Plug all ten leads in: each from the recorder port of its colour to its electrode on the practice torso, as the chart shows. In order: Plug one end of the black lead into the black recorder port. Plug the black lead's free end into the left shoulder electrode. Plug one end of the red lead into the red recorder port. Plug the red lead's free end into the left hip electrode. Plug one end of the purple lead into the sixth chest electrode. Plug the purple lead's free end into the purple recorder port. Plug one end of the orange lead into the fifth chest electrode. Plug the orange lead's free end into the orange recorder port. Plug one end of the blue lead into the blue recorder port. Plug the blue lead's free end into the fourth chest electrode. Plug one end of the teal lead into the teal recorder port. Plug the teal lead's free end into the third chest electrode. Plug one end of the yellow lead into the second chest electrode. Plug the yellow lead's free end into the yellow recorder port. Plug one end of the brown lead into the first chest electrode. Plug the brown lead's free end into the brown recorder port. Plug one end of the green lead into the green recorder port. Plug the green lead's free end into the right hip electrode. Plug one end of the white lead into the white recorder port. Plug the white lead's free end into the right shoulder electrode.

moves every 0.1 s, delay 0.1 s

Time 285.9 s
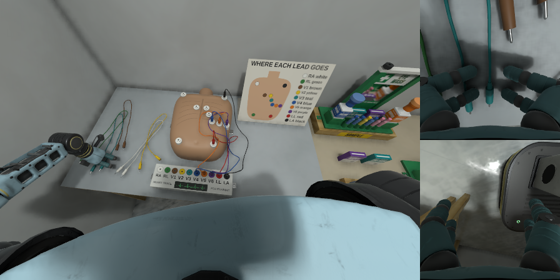C563 R576732218501600496402500478112t519434631i519566631m481566631r481434631e572602207 L377666306500600502597500475032t519524609i519476609m481477608r481524608e379574239 E491562

hold
hold
Lt500496500i500505500m500504501r500496501
Lt500496500m500504501r500496501
Lt500496501i500504501
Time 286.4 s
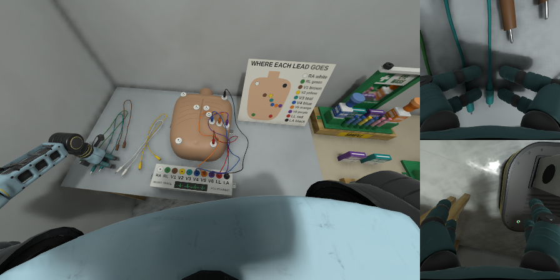C563 R576732218501600496402500478112t519434631i519566631m481566631r481434631e572602207 L377666306500600502597500475020t519518608i519482608m481481608r481518608e379574239 E491562

Lt500496501i500504501m500504502r500497502
Lt500496501i500504501m500504502r500497502
Lt500496501i500504501r500496502
Lt500496500i500505500m500504501r500496501
Lt500495500i500505500m500504501r500496501
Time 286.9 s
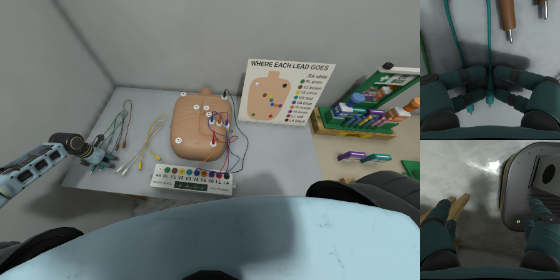C563 R576732218501600496402500478112t519434631i519566631m481566631r481434631e572602207 L377666306500600502597500475008t519511609i519488609m481487608r481513608e379574239 E491562

Lt500495500i500505500m500499501r500502501
Lt500496500i500504500r500502501
Lt500495500i500505500
hold
Lt500497500
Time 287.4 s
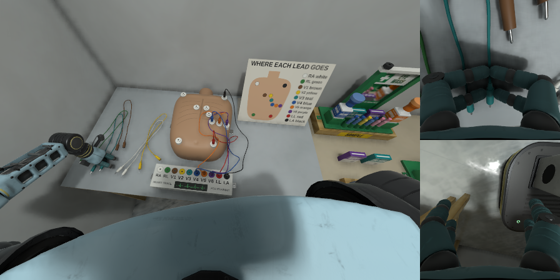C563 R576732218501600496402500478112t519434631i519566631m481566631r481434631e572602207 L377666306500600502597500475000t519506609i519492609m481487608r481513608e379574239 E491562

Lt500497497i500506496m500505497r500495497
Lt500493494i500511491m500511493r500489493
Lt500490491i500516487m500516489r500484489
Li500515488m500514490r500486490
hold
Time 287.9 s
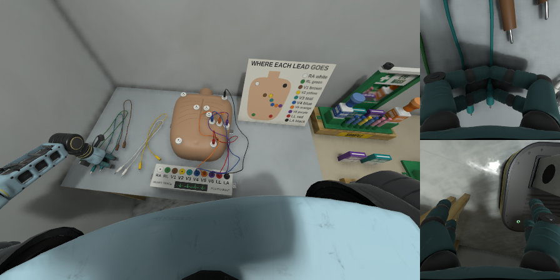C563 R576732218501600496402500478112t519434631i519566631m481566631r481434631e572602206 L377667306500600502597500475000t519505608i519494608m481489607r481511607e379574238 E491562

hold
L500497500
L501488499
L504471498e491480492
L509452497501501500500
L517437495502503500500
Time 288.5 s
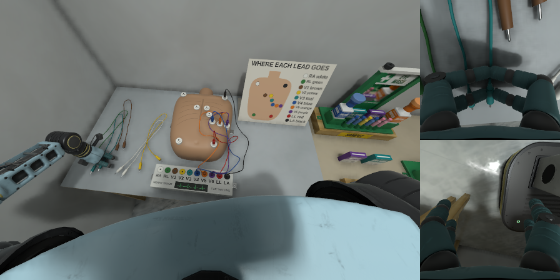C563 R576732218501600495402500478112t519434631i519566631m481566631r481434631e573602206 L378662305500600502597500475000t519505608i519494607m481490607r481511607e379572237 E491562

L522428492503505499500
L526424491504507498500
L528423490505508498500
L530423490505509497500
L532423489504510497500
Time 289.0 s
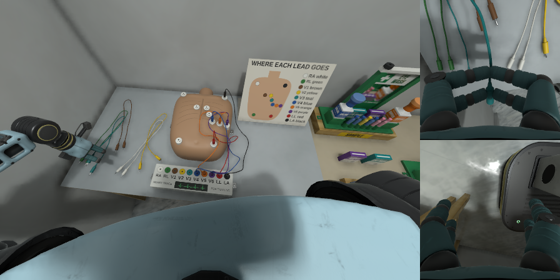C563 R576732218501600496402500478112t519434631i519566631m481566631r481434631e573602206 L386635303501600508595501468000t519505608i519494607m481489607r481511607e374557228 E491562

L534424489503512497500
L535425488502514498500
L536428488502516498500
L536435489504518497500
L536452497510520492500
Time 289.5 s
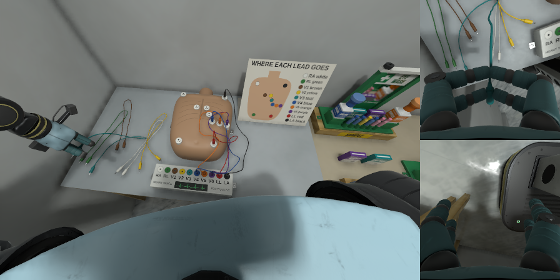C563 R576732218501600496402500478112t519434631i519566631m481566631r481434631e573602206 L399606299505599513588501453000t519505608i519494608m481489607r481511607e373546220 E491562

L537472508517520487500
L543491522522518482500
L552504533525514479500
L561512539526511477500
L567516540526509476500
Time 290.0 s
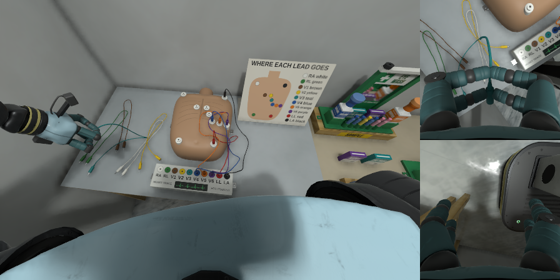C563 R576732218501600496402500478112t519434631i519566631m481566631r481434631e573602206 L415598306527591532575501434000t519505608i519494608m481489607r481511607e374542216 E491562

L570518537525508476500
L573520531524507476500
L575523522524506476500
L577525512523506476500
L576528498522506477500
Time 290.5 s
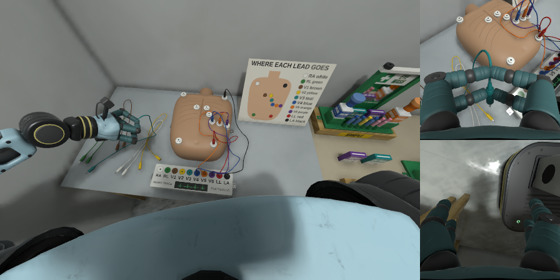C563 R576732218501600495402500478112t519434631i519566631m481566631r481434631e573602206 L443606319556564552568500426000t519505608i519494608m481489607r481511607e373552225 E491562

L575529484521506477500
L572530470519505478500
L567531459517505479500
L561533450516505480500e519548493
L553535446514505482500e519541495
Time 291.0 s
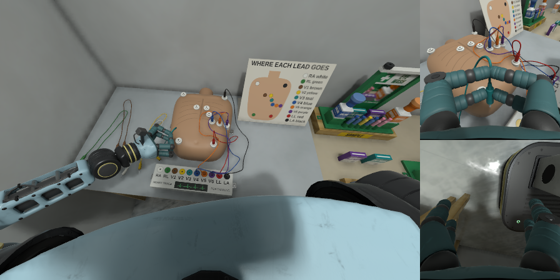C563 R576732218501600495402500478112t519434631i519566631m481566631r481434631e573602206 L470617311574531560562501422000t519505608i519494608m481489607r481510607e377570230 E491562

L540537448512506484500e516532500
L526538455510506486500
L513537467507506490500
L506534479504505494500
L502527488502504497500
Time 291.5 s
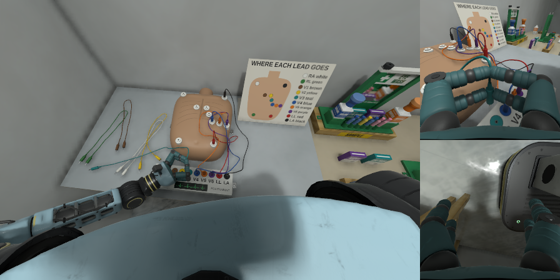C563 R576732218501600496402500478112t519434631i519566631m481566631r481434631e573602206 L482630295581507558558501418000t519505608i519494608m481489607r481510607e383583229 E491562

L501519495
L500511498
hold
L500502500
hold
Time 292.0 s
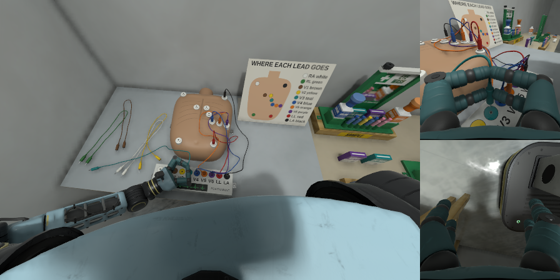C563 R576732218501600495402500478112t519434631i519566631m481566631r481434631e573602206 L483636292583505555555501417000t519505608i519494608m481489607r481510607e385587231 E491562

hold
hold
hold
hold
L499500500
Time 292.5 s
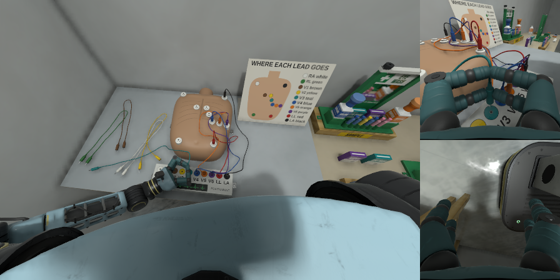C563 R576732218501600496402500478112t519434631i519566631m481566631r481434631e573602206 L482636292583505555555501417000t519505608i519494608m481489607r481510607e385587231 E491562

hold
hold
hold
hold
L501503500
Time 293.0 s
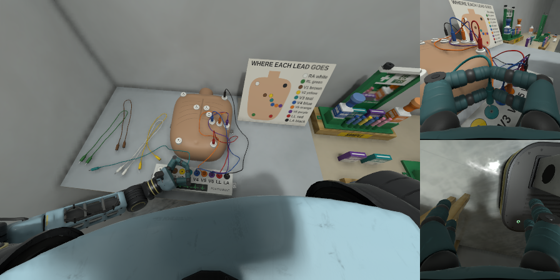C563 R576732218501600496402500478112t519434631i519566631m481566631r481434631e573602206 L482636292583505555555501417000t519505608i519494608m481489607r481510607e385586231 E491562

L502506499
L503509499
L502511499
L502510499
L501508500
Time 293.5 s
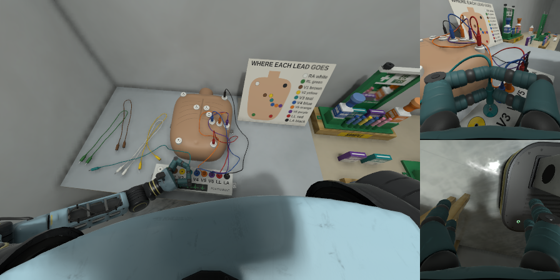C563 R576732218501600496402500478112t519434631i519566631m481566631r481434631e573602206 L483639292583505555555501417000t519505608i519494608m481489607r481510607e386588232 E491562

L500506500
L500506500
hold
hold
hold
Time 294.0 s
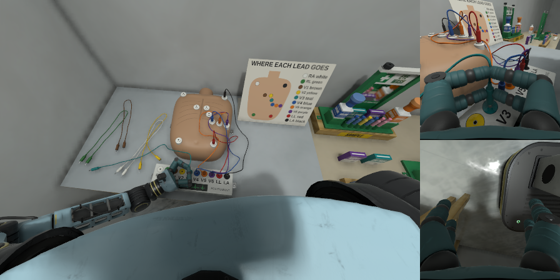C563 R576732218501600496402500478112t519434631i519566631m481566631r481434631e573602206 L483641292583505555555502417000t519505608i519494608m481489607r481510607e387589232 E491562

hold
hold
hold
hold
hold
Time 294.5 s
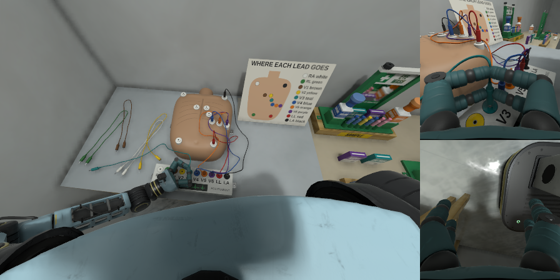C563 R576732218501600496402500478112t519434631i519566631m481566631r481434631e573602206 L483641292583505555555502417000t519505608i519494607m481489607r481510607e387589232 E491562

hold
L499501500
L498502499
hold
L498502498
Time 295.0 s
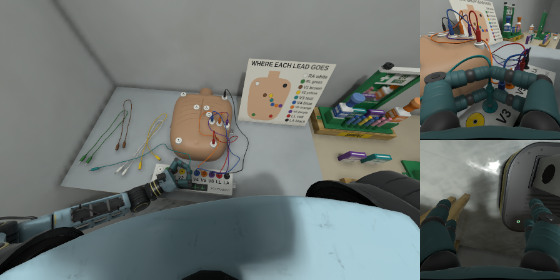C563 R576732218501600496402500478112t519434631i519566631m481566631r481434631e573602206 L483641292583505555555502417000t519505608i519494607m481489607r481510607e387589232 E491562

hold
L498503499
L499504499
L499506499
L500506500
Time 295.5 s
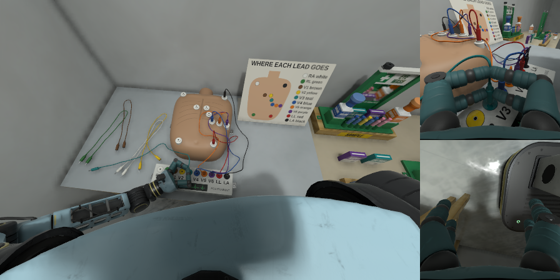C563 R576732218501600496402500478112t519434631i519566631m481566631r481434631e573602206 L482642292583505555555502417000t519505608i519494607m481489608r481510607e387589232 E491562

L500507500
L500508500
L499509500
L499509500
L500508500
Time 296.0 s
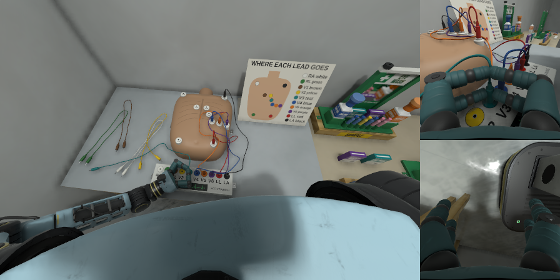C563 R576732218501600496402500478112t519434631i519566631m481566631r481434631e572602207 L482644292583505555555502417000t519505608i519494607m481489608r481510607e387590232 E491562

hold
hold
hold
hold
hold
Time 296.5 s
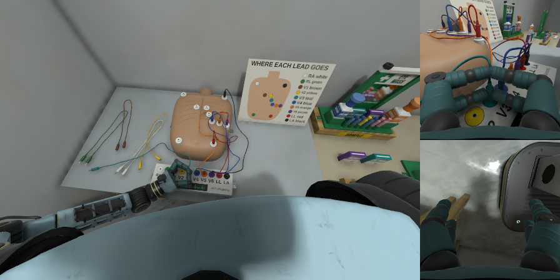C563 R576732218501600496402500478112t519434631i519566631m481566631r481434631e573602207 L482644292583505555555502417000t519505608i519494607m481489607r481510607e388590233 E491562

L499502500t500492493i500513489m500513490r500488491
L499499500t500498496i500506494m500508494r500494495
Lt500507500i500495499m500498499r500502500
L499499499t500513501i500488501m500493501r500508502
L493499495t500513502i500487502m500492501r500508502
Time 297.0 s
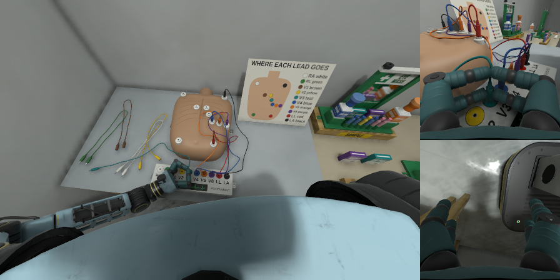C563 R576732218501600496402500478112t519434631i519566631m481566631r481434631e572602206 L482644292583506555555502417000t519509607i519493607m481488608r481512607e387590232 E491562

L488499491500500500500i500490502m500493502r500507502
L486499490497500504500t500503501i500496501m500497501r500503501
L487499492493500510500
L492498496488501518500t500499500
L495497498483502525500
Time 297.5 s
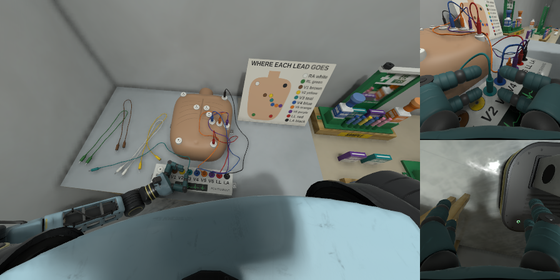C563 R576732218501600496402500478112t519434631i519566631m481566631r481434631e573602206 L478644289582512555556501417021t519519609i519482609m481481609r481519609e385586230 E491562

L495496500480506530500m500501500r500499500
L489496499479509532500
L473496500480512534500
L456496500481513534500
L439496499482512534500
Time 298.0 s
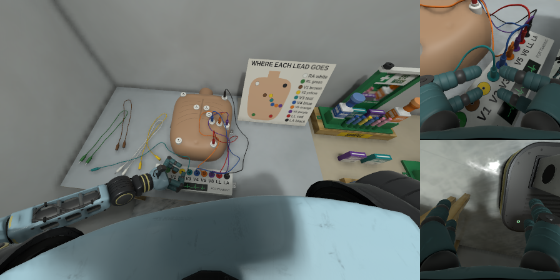C563 R576732218501600496402500478112t519434631i519566631m481566631r481434631e573602206 L472644289573556540548501412020t519518609i519482609m481482609r481518609e379577228 E491562

L429497496484512532500
L424497495486510529500
L422497494488509527500
L420498496489507525500
L419499499490506524500
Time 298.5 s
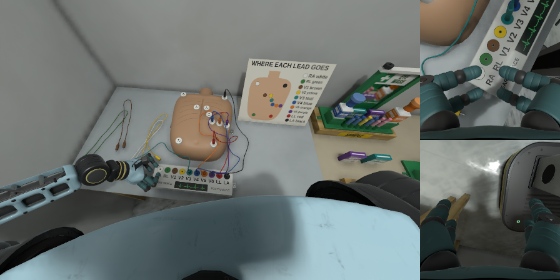C563 R576732218501600496402500478112t519434631i519566631m481566631r481434631e573602206 L445643287547586518534501406020t519518609i519482609m481482609r481518609e374561228 E491562

L419499504492504522500
L419499508493503521500
L419499513493501520500
L420501517494500519500
L420503521494500518500
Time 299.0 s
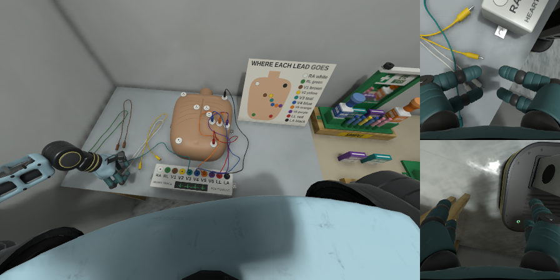C563 R576732218501600496402500478112t519434631i519566631m481566631r481434631e573602206 L414643289523597506530499404020t519518609i519482609m481482609r481518609e373554224 E491562

L421505522495500516500
L421508521496500514500
L423510518497499511500
L436514513
L453518508500499505500
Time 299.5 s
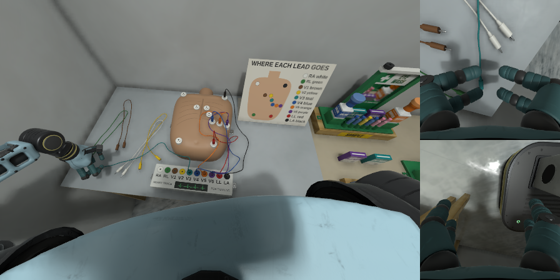C563 R576732218501600495402500478112t519434631i519566631m481566631r481434631e573602206 L383646296505600500530498404020t519518609i519482609m481482609r481518609e374557227 E491562

L472525504
L486530502500500503500
L494527501
L498521500
L499512500501500501500
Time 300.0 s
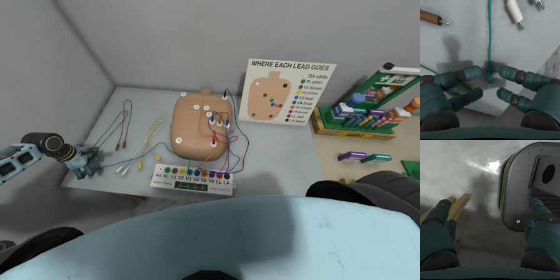C563 R576732218501600495402500478112t519434631i519566631m481566631r481434631e573602206 L374655297502600499530498405020t519518609i519482609m481482609r481518609e375562231 E491562

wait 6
L501499500
hold
L502499500
hold
hold
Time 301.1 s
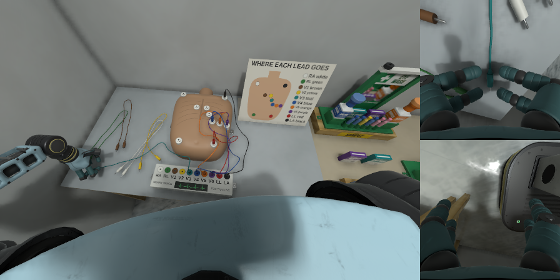C563 R576732218501600495402500478112t519434631i519566631m481566631r481434631e573602206 L374658297502600500530500405020t519518609i519482609m481482609r481518609e375563232 E491562

hold
L501503499
L502508500
L503514500
L503518500
L503518500
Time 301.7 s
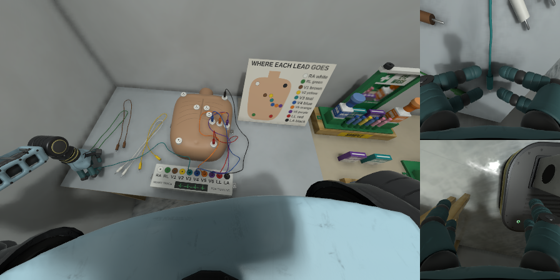C563 R576732218501600495402500478112t519434631i519566631m481566631r481434631e573602206 L374659298502600500530500405020t519518609i519482609m481482609r481518609e375564233 E491562

L502517500
L502514500
L501512500
L501508499
hold
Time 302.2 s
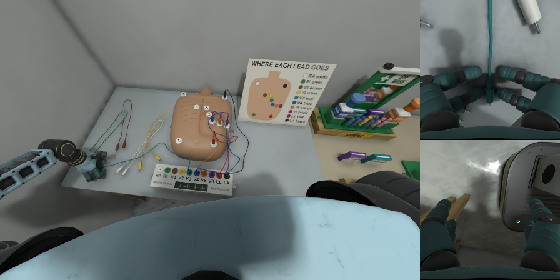C563 R576732218501600495402500478112t519434631i519566631m481566631r481434631e573602206 L375666298502600500530499405020t519518609i519482609m481482609r481518609e377568235 E491562

Lm500499501r500501501
Lt500495500i500505500m500504501r500496501
hold
hold
Lt500496501i500504501m500504501r500496501
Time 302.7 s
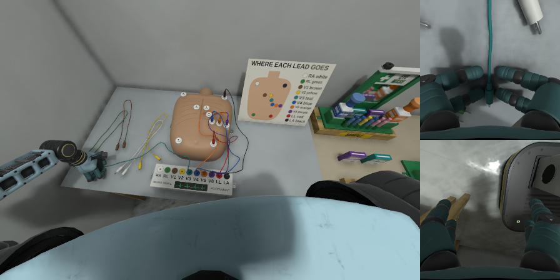C563 R576732218501600496402500478112t519434631i519566631m481566631r481434631e572602206 L374666298501600500530500405014t519515608i519485608m481485608r481515608e376568235 E491562

Lt500496501i500504501m500504501r500496501
Lt500496501i500504501m500499501r500501501
Lt500495501i500505501
Lt500495500i500505500
Lt500495500i500505500
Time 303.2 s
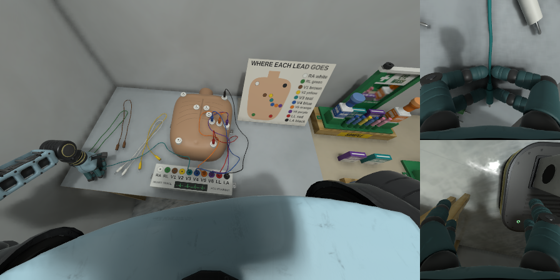C563 R576732218501600496402500478112t519434631i519566631m481566631r481434631e572602206 L374666298501600500530500405001t519508609i519491609m481487608r481513608e376568235 E491562

Lt500495500i500505500
Lt500499500i500501500m500500501r500500501
Lt500496497i500506496m500506497r500494497
Lt500493493i500512490m500513492r500488492
Lt500490491i500516486m500516488r500484488
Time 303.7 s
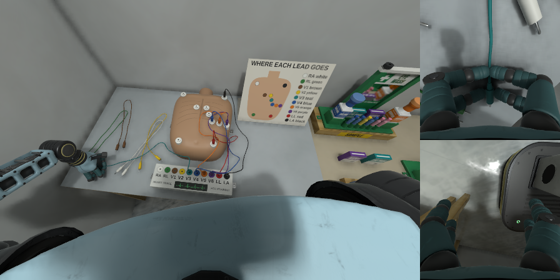C563 R576732218501600496402500478112t519434631i519566631m481566631r481434631e572602206 L374666298502600500530500405000t519506609i519492609m481487608r481513608e376568235 E491562

Lm500514489r500486489
Li500514489m500513490
Lr500487490
Lt500491493
hold
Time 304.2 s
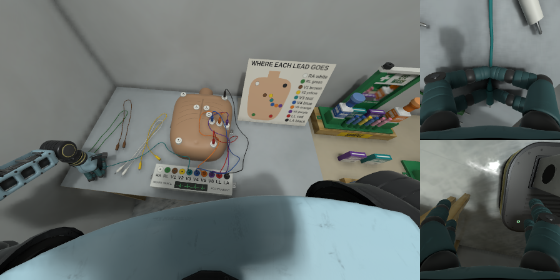C563 R576732218501600496402500478112t519434631i519566631m481566631r481434631e573602206 L375667298501600500530500405000t519505608i519494608m481489607r481511607e376568235 E491562

hold
hold
hold
hold
hold
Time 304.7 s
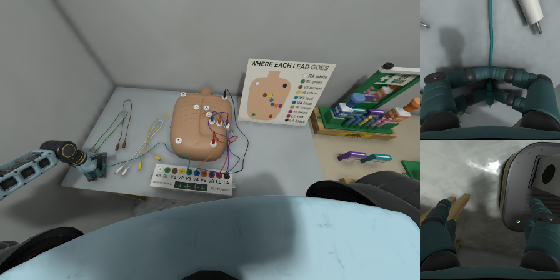C563 R576732218501600496402500478112t519434631i519566631m481566631r481434631e573602206 L375667298501600500530500405000t519505608i519494608m481489607r481511607e376568235 E491562

hold
hold
hold
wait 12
L500497500
L501490500
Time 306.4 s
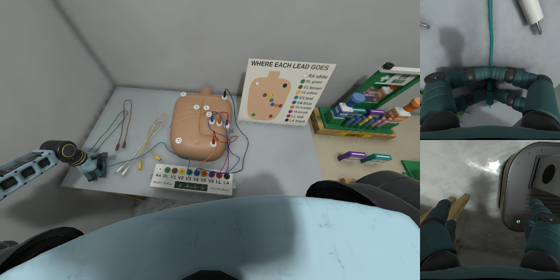C563 R576732218501600496402500478112t519434631i519566631m481566631r481434631e573602206 L375667298501600500530500405000t519505608i519494608m481489607r481511607e376568235 E491562

L503480502
L509470504
L523462511
L539457519500501499500
L553455526501501498500
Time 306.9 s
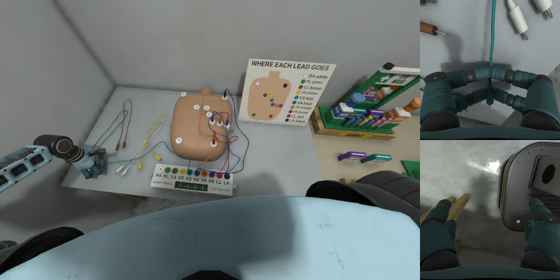C563 R576732218501600496402500478112t519434631i519566631m481566631r481434631e573602206 L378658299501600500530500405000t519505608i519494608m481489607r481511607e376565233 E491562

L561457530501501496500i500514488
L565460532501501495500
L567462533502501493500e506506526
L568464533502501491500
L568466533503502490500
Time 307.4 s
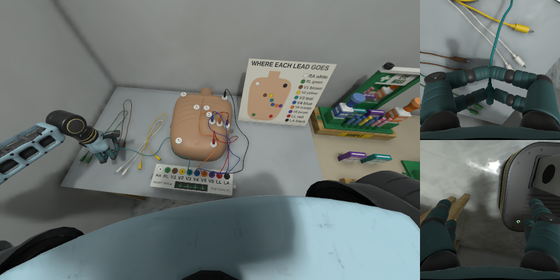C563 R576732218501600495402500478112t519434631i519566631m481566631r481434631e573602206 L402642311507600502529500404000t519505608i519494608m481489607r481511607e376565239 E491562

L568467533503502488500
L569468534504502487500
L569469534504501485500
L570471534505501483500
L570471534505501482500
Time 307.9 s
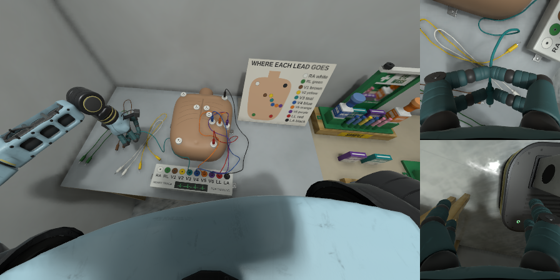C563 R576732218501600495402500478112t519434631i519566631m481566631r481434631e573602206 L428630324523597506527500404000t519505608i519494608m481489607r481511607e381569251 E491562

L570472534506501480500
L569473534506502478500e524510531
L569474534507502477500
L569475535508501475500
L570477535508501473500
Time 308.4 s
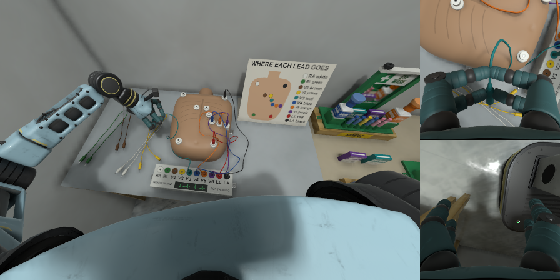C563 R576732218501600495402500478112t519434631i519566631m481566631r481434631e573602206 L455619337548587512524499403000t519505608i519494608m481489607r481511607e390574264 E491562

L570479535508501471500
L570480535509501469500
L570483535509501466500
L569486535510501463500
L563492532510501460500
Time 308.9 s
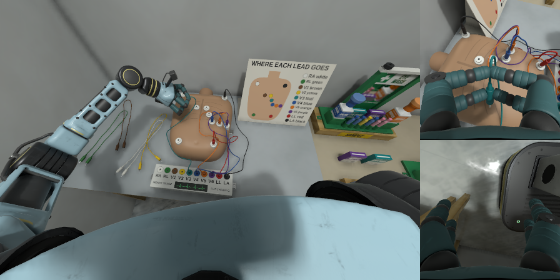C563 R576732218501600495402500478112t519434631i519566631m481566631r481434631e573602206 L483611351578560517522499402000t519505608i519494608m481489607r481511607e404581273 E491562

L554499527510502459500
L540508513509503465500
L528516499507503472500
L518521486506503478500
L512522480504501482500
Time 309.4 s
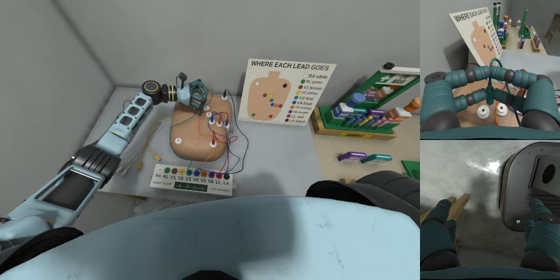C563 R576732218501600495402500478112t519434631i519566631m481566631r481434631e572602206 L501610358597517516516500401000t519505608i519494608m481489607r481511607e425592276 E491562

L507518482503501488500
L504512488
L502506494501500497500
hold
hold
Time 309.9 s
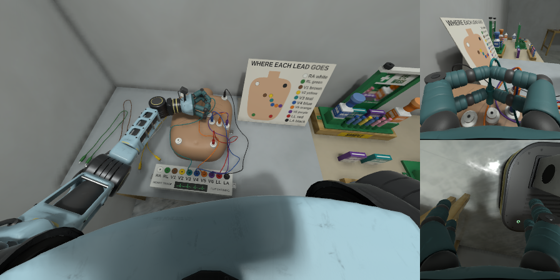C563 R576732218501600495402500478112t519434631i519566631m481566631r481434631e572602206 L504616353599504515515502401000t519505608i519494608m481489607r481511607e431598272 E491562

hold
hold
hold
L499500499
L498500498
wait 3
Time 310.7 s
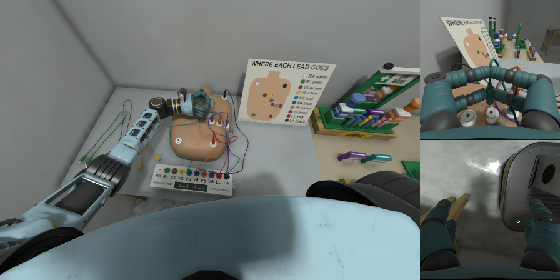C563 R576732218501600495402500478112t519434631i519566631m481566631r481434631e572602206 L504616353599503515515502401000t519505608i519494608m481489607r481511607e431598272 E491562

hold
L501502499500500501500
L502506498500500503500
L502509498
L502510497500500504500
L501509498
L501507498
